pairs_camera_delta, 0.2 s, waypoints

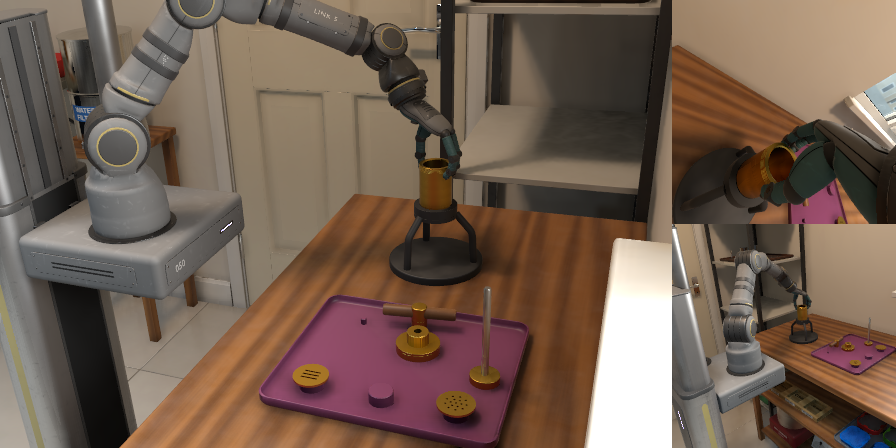R 168 -96 1272, 5 90 42, 65 29 -70, 47, tips 11 10 104, 20 69 105, 4 71 106. Base. Camera 636, -5 -91 -42

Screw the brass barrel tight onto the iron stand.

position x=-1 y=+0 z=+0 rotation rx=+0.1 ry=+5.2 rz=+2.3 grip=-15 thumb thumb_x=+7 thumb_y=+24 thumb_z=-4 index index_x=-3 index_y=-16 index_z=-2 middle middle_x=+0 middle_y=-9 middle_z=-1 | base forward=+0 left=+0 turn_left=+0.0
